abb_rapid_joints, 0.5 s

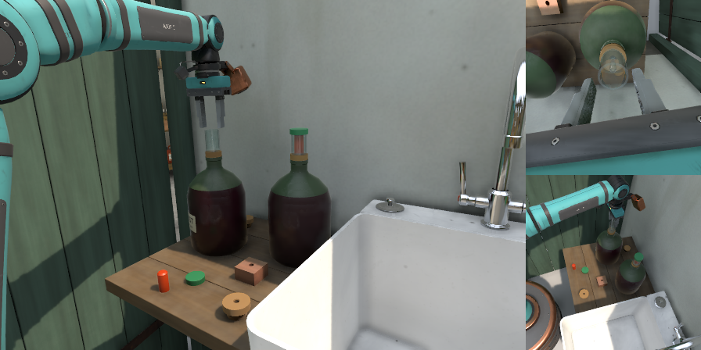R joints -5 8 77 0 92 6, 745 65 359, 3 0 -100, 0 100 0, 47. Base. Camera -7 -453 446, 87 43 -25, 43 -90 -3
MoveAbsJ [-5.5,8.5,77.4,-0.1,92.1,5.5], vmax, fine, tool0;
g_MoveTo 47.1;
Set_base [0.0,0.0,0.0];

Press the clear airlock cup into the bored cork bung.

MoveAbsJ [-5.5,9.1,76.4,-0.1,94.1,5.6], vmax, fine, tool0;
g_MoveTo 25.1;
Set_base [-0.1,0.0,0.0];
